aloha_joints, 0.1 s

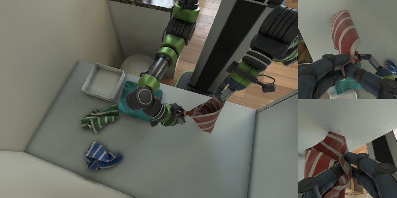R joints 2 15 84 56 -96 146, 490 -96 180, -48 39 -78, -59 -81 -4, 0, tips 0 -4 145, 12 4 147, -12 3 147. L joints -38 2 136 -18 -88 -159, 436 -5 343, 19 -12 -97, 96 -16 21, 0, tips 0 2 140, 12 -6 144, -12 -4 144. Torso joints 768. Base. Camera 709 -109 831, -32 -20 -93, -43 90 -5
[-0.657, 0.028, 2.382, -0.319, -1.536, -2.767, 0.00, 0.000, 0.002, 0.140, 0.012, -0.006, 0.144, -0.012, -0.004, 0.144, 0.041, 0.255, 1.472, 0.970, -1.684, 2.544, 0.00, 0.000, -0.004, 0.145, 0.012, 0.004, 0.147, -0.012, 0.003, 0.147, 0.768, 0.000, 0.000, 0.000]

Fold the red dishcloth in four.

[-0.657, -0.012, 2.397, -0.381, -1.595, -2.722, 0.00, 0.000, -0.015, 0.129, 0.012, 0.011, 0.135, -0.012, 0.013, 0.136, 0.037, 0.096, 1.787, 0.845, -1.626, 2.631, 0.00, 0.000, 0.026, 0.126, 0.012, -0.020, 0.132, -0.012, -0.022, 0.132, 0.768, 0.000, 0.000, 0.000]
